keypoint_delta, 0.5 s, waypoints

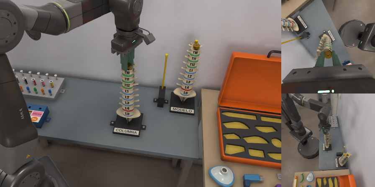R -28 543 654, 0 100 0, -57 -1 -82, 23. Base. Camera 903, 2 72 69, 100 -3 0

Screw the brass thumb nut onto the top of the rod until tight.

R500499500514500460488501541 B500500500
